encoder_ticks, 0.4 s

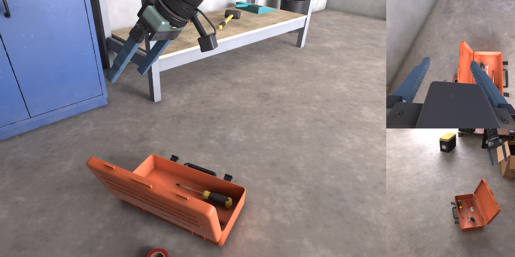R joints -43 67 78 45 -69 -45 27, 730 168 551, 61 -7 -79, -38 -90 -22, 80. Torso joints 284. Camera 562 679 779, 7 -82 -57, -100 -9 0
1564,2815,2934,2565,1259,1536,2353,80,284

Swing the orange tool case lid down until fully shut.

1564,2814,2933,2563,1258,1537,2355,80,240
